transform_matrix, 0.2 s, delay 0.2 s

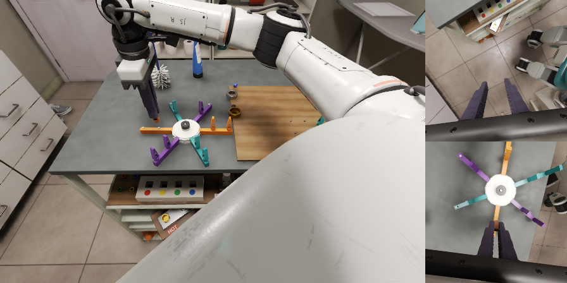R 543 -203 90, 0 0 -100, -74 68 0, 10. L 359 180 177, 0 0 -100, -88 -48 0, 40. Base. Head -42 50. Camera 127 -52 451, 47 -43 -77, -67 -74 0
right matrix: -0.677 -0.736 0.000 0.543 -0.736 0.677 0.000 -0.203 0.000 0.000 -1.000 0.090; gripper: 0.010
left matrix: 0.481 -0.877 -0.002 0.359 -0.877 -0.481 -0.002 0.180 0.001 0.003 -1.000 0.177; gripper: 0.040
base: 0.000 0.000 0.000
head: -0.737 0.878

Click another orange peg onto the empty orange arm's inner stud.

right matrix: -0.678 -0.735 0.000 0.544 -0.735 0.678 0.001 -0.203 0.000 0.000 -1.000 0.081; gripper: 0.000
left matrix: 0.481 -0.877 -0.003 0.359 -0.877 -0.481 -0.002 0.180 0.001 0.004 -1.000 0.177
head: -0.735 0.878
